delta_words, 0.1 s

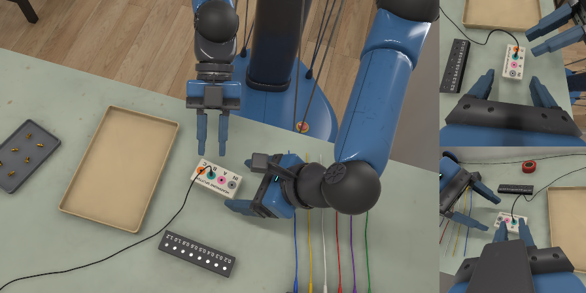R -10 623 298, -3 58 -82, -100 -1 4, 26. L 49 644 234, -58 76 28, 44 0 90, 76. Camera 697, 1 90 44, 100 -1 0

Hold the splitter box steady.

R left 1 down 10 near 4 tipaway 0 open 1 L left 14 down 19 away 7 tipaway 0
